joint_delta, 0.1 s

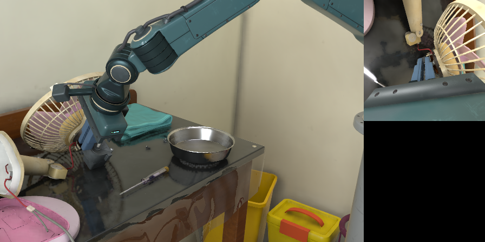R joints -16 59 69 37 30 -40, 650 34 72, 37 -44 -82, 41 -72 56, 6. Camera 537 856 426, -8 -93 -35, -100 7 4

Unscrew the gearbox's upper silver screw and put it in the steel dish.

R502499501499498561501
